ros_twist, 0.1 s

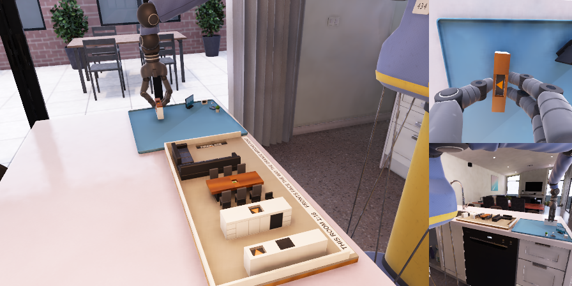R 862 -637 76, -2 0 -100, -100 3 2, 19, tips 0 -22 176, 15 20 178, -15 19 178. Base. Camera 991 678 515, -25 -86 -45, -96 29 -3

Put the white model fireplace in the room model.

twist: {linear: {x: -0.035, y: 0.082, z: 0.126}, angular: {x: 0.00, y: -0.03, z: 0.56}}
gripper: {position: 0.005}
thumb: {thumb_x: 0.000, thumb_y: 0.000, thumb_z: 0.000}
index: {index_x: 0.000, index_y: 0.000, index_z: 0.000}
middle: {middle_x: 0.000, middle_y: 0.000, middle_z: 0.000}
cmd_vel: {linear: {x: 0.000, y: 0.000}, angular: {z: 0.00}}
